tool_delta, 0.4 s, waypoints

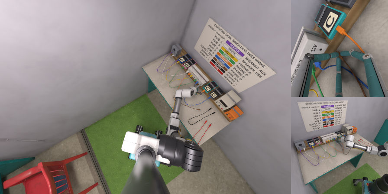R 542 1129 534, 61 65 46, -52 76 -39, 7, tips 0 -9 198, 10 4 199, -10 3 199. Base. Camera 1141, 0 93 36, 100 0 0

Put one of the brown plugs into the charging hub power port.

R499481474500500500493t500501500i495499499m505500499 B500500500
